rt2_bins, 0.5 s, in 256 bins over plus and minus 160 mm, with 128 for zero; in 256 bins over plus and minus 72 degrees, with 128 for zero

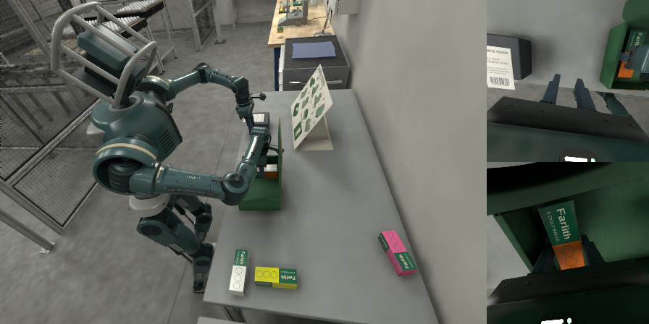R 464 15 915, -1 0 -100, -19 -98 1, 51. L 451 203 1041, 15 -3 -99, -35 -94 -2, 30. Base. Camera 378 -726 1701, 1 72 -69, 99 -11 -11

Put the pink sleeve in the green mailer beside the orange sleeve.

0 128 128 159 128 128 128 88 128 128 128 128 128 128 185 128 128 128
